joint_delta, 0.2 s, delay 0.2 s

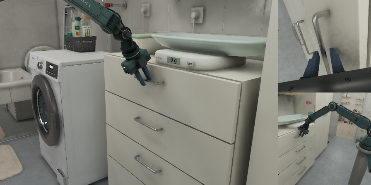R joints 2 64 65 0 21 -92, 714 -20 834, 50 -1 -87, 87 1 50, 25. Camera 84 -809 1072, 58 77 -28, 80 -60 0

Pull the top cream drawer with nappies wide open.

R502500500497499501475
